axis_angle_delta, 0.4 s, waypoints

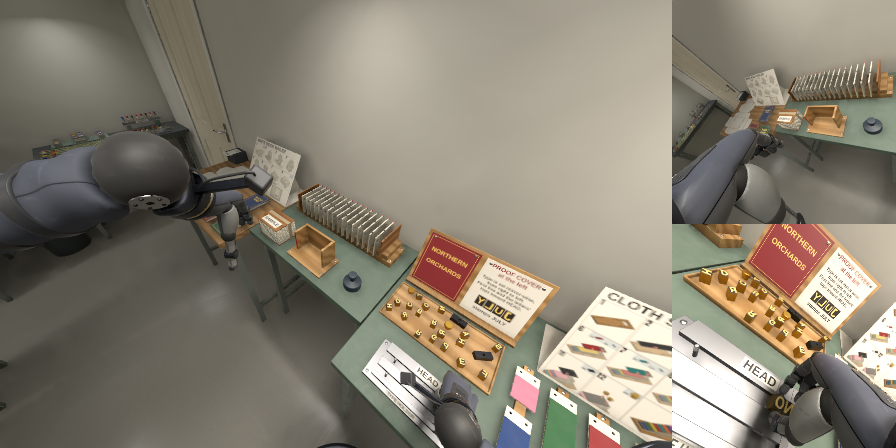R 264 -294 896, 0 0 -100, 67 -74 0, 13, tips 15 26 124, 15 67 125, 7 42 71, -10 40 62, -22 39 57. L 458 144 1320, 0 0 -100, -100 0 0, 96, tips 15 12 123, 21 -106 124, 4 -106 125, -13 -107 122, -28 -104 102. Base. Camera 135 -8 1617, 76 -7 -65, -10 -100 0

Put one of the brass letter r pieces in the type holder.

right position: 0.0 0.0 1.2; gripper: 1.3; thumb: 0.0 0.0 0.0; index: 0.0 0.0 0.0; middle: 0.0 0.1 0.3; ring: 0.0 0.0 0.3; little: 0.0 0.0 0.3
left position: 0.1 0.1 0.0
base: 0.0 0.0 0.0
